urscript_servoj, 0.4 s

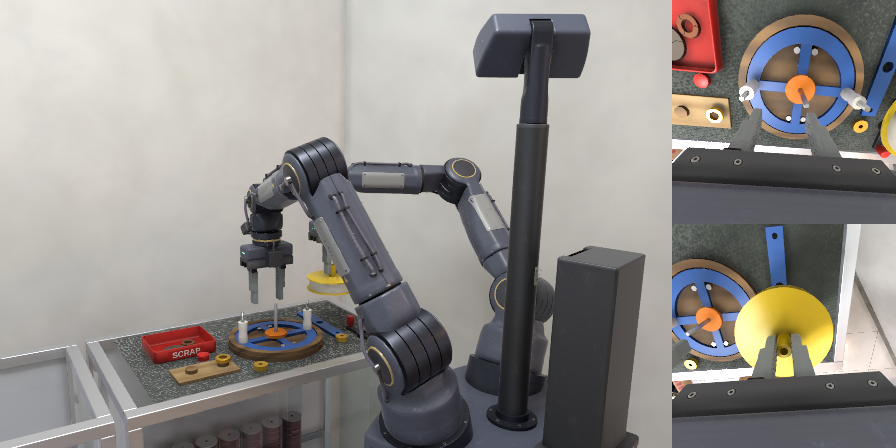R joints 3 43 53 78 -47 92 65, 485 -51 161, 0 0 -100, -23 -97 0, 16. L joints -17 33 0 80 -20 74 10, 514 130 123, 0 0 -100, -23 -97 0, 52. Torso joints 573. Base. Camera -463 923 516, 68 -71 -18, -72 -70 1
servoj([0.0508, 0.7577, 0.9293, 1.3559, -0.8237, 1.5977, 1.1419]) # right
rq_move(217) # right
servoj([-0.2915, 0.5754, -0.0086, 1.3987, -0.3433, 1.2830, 0.1713]) # left
rq_move(135) # left
set_torso([0.573])
set_base([0.000, 0.000, 0.0000])

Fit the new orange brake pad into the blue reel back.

servoj([-0.2740, 1.0160, 0.8564, 0.9561, -0.9138, 1.7045, 1.1773]) # right
rq_move(255) # right
servoj([-0.0850, 0.4807, -0.0570, 1.5509, -0.3545, 1.1466, -0.0443]) # left
set_base([0.000, 0.000, -0.0004])
